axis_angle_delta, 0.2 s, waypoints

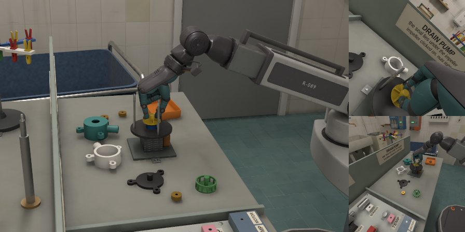R 671 100 107, 0 1 -100, 99 15 1, 0, tips 15 35 121, 16 64 122, 7 33 70, -8 28 65, -17 31 57. Base. Camera 734 1309 667, -9 -90 -42, -100 8 4

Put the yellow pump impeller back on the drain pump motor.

position: 0.0 -0.1 0.0; gripper: 0.1; thumb: 0.0 -0.3 0.0; index: 0.0 0.3 0.0; middle: 0.0 0.0 0.0; ring: 0.0 0.0 -0.1; little: 0.1 0.0 0.1
base: 0.0 0.0 0.0
